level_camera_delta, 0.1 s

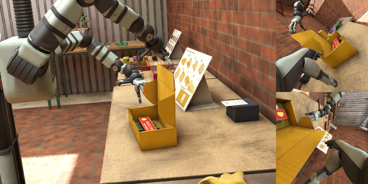R 110 238 1369, 66 75 11, -14 -3 99, 81, tips 12 -26 94, 18 105 94, 4 106 95, -11 105 92. L -5 442 1582, 21 88 -42, -37 47 80, 81, tips 13 11 103, 18 -89 104, 3 -90 105, -11 -90 102. Base. Camera 537, -2 25 97, 100 7 0

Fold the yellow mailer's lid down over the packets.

R500501500500500500500t500500500i500500500m500500500 L501500498500500500500t500500500i500500500m500500500 B500500500
